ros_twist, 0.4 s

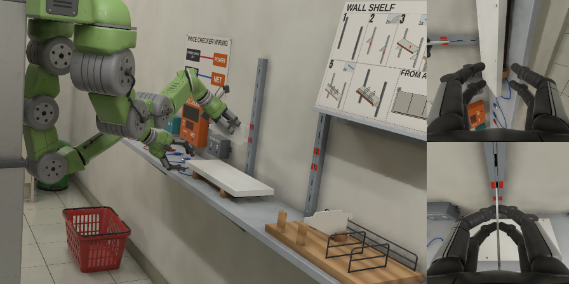R 728 165 217, 78 -7 -62, -9 -100 -1, 0, tips 18 -7 145, 18 5 146, -18 6 146, -18 -6 146. L 577 226 87, 86 -9 -50, -50 4 -86, 44, tips 18 30 147, 18 -30 147, -18 -30 147, -18 30 147. Base. Camera -355 -1300 523, 55 81 -20, 83 -54 11

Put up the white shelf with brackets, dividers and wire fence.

right_twist: {linear: {x: 0.025, y: -0.003, z: 0.002}, angular: {x: 0.01, y: -0.01, z: -0.04}}
right_gripper: {position: 0.000}
right_thumb: {thumb_x: 0.000, thumb_y: 0.000, thumb_z: 0.000}
right_index: {index_x: 0.000, index_y: 0.000, index_z: 0.000}
right_middle: {middle_x: 0.000, middle_y: 0.000, middle_z: 0.000}
right_ring: {ring_x: 0.000, ring_y: 0.000, ring_z: 0.000}
left_twist: {linear: {x: 0.000, y: 0.000, z: 0.000}, angular: {x: 0.00, y: 0.00, z: 0.00}}
left_gripper: {position: 0.045}
left_thumb: {thumb_x: 0.000, thumb_y: 0.000, thumb_z: 0.000}
left_index: {index_x: 0.000, index_y: 0.000, index_z: 0.000}
left_middle: {middle_x: 0.000, middle_y: 0.000, middle_z: 0.000}
left_ring: {ring_x: 0.000, ring_y: 0.000, ring_z: 0.000}
cmd_vel: {linear: {x: 0.000, y: 0.000}, angular: {z: 0.000}}
